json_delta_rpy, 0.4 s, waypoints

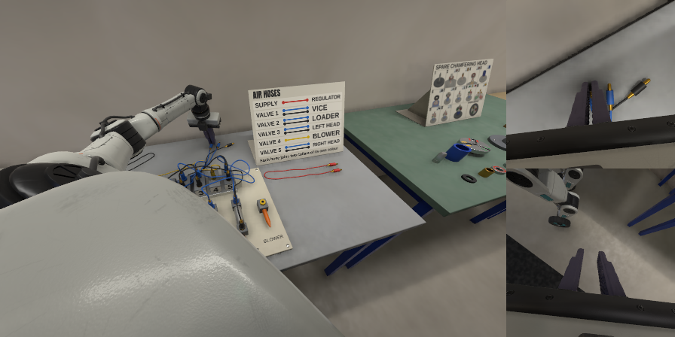R 270 -461 195, 0 34 -94, 100 0 0, 27. L 467 682 16, 20 17 -97, 65 -76 0, 6. Base. Head 45 45. Camera 127 57 510, 50 50 -71, 71 -71 0

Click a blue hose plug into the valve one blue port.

{"left": {"position": {"x": -4.2, "y": -2.0, "z": 14.3}, "rotation": {"roll": 1.3, "pitch": -1.1, "yaw": 0.3}, "grip": 0.23}}
